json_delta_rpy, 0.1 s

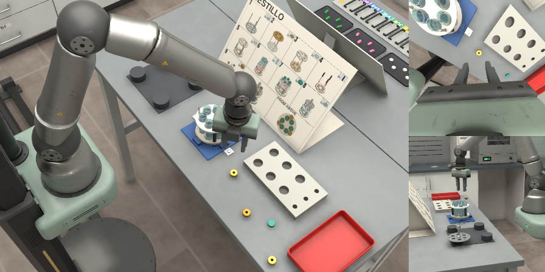R 412 -245 990, 0 1 -100, 64 -77 -1, 38. Base. Camera -67 -767 2004, 35 47 -81, 81 -59 0

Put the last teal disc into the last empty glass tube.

{"arm": {"position": {"x": -2.0, "y": -22.4, "z": -8.1}, "rotation": {"roll": -0.2, "pitch": 0.0, "yaw": -2.5}}}
